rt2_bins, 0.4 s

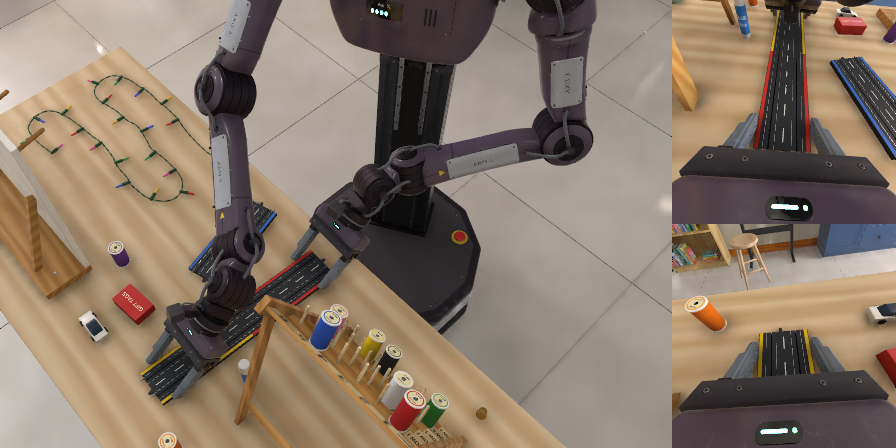R 710 -269 17, 67 -43 -61, -54 -84 0, 75. L 429 -87 17, 66 -42 -62, -54 -84 0, 75. Base. Camera 1044 161 1188, -52 -17 -84, -29 96 -1

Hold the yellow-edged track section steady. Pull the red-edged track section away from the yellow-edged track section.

0 128 128 128 128 128 128 103 114 137 128 128 128 128 103 128 128 128
